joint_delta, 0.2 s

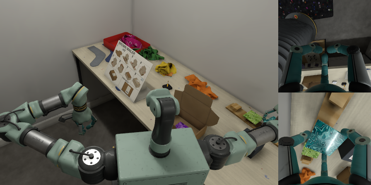R joints 91 82 -85 43 -132 114 -7, 330 -782 113, 0 -1 -100, -36 93 -1, 93, tips 0 -49 146, 50 27 147, -50 27 147. L joints 95 63 -80 133 -121 121 79, 358 272 169, 0 0 -100, 64 77 0, 14, tips 0 15 133, 13 -7 132, -13 -7 132. Torso joints 332. Base. Camera -363 133 984, 76 -13 -63, -15 -99 3

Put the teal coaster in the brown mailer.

R588555497669397635521485t500508499i480493499m520493499 L500500500500500500500501t500500499i501500500m500500500 B500500500
